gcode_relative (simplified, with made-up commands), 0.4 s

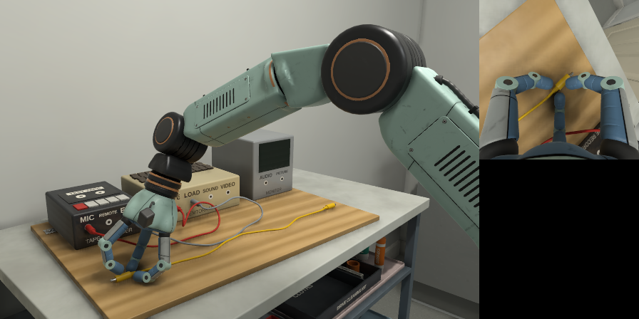R 547 252 897, 0 45 -89, 91 36 18, 22, tips 0 -19 132, 17 10 132, -15 10 132. Base. Camera -69 505 1256, 76 -61 -24, -63 -78 0

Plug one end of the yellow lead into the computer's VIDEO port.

G91 G1 X0.0 Y0.0 Z0.0 A0.0 B0.0 C0.0 S8.4
M100 (thumb) 0.0 5.7 0.0
M100 (index) -4.1 -2.3 -0.1
M100 (middle) 5.4 -2.5 -0.3
